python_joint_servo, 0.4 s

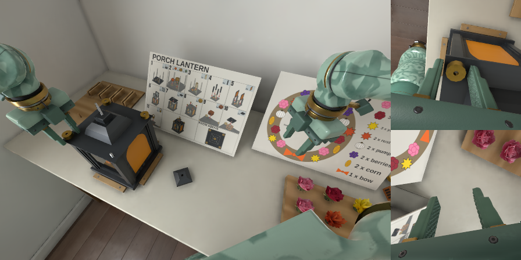R joints 94 94 -90 140 119 -104 -4, 300 -370 201, 1 0 -100, -99 12 0, 48. L joints 86 37 -75 88 121 -120 -47, 542 205 203, -1 -1 -100, 68 -73 0, 36. Torso joints 309. Base. Head -20 51. Camera 148 -27 579, 59 -22 -78, -35 -94 0
right.servo_j([1.637, 1.646, -1.577, 2.441, 2.081, -1.823, -0.078])
right.gripper.move(0.048)
left.servo_j([1.504, 0.640, -1.308, 1.536, 2.120, -2.096, -0.812])
left.gripper.move(0.036)
torso.move(0.309)
base.move(0.000, 0.000, 0.000)
head.move(-0.357, 0.890)

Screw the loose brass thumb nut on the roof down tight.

left.servo_j([1.609, 0.656, -1.463, 1.534, 2.139, -1.964, 0.001])
head.move(-0.356, 0.890)
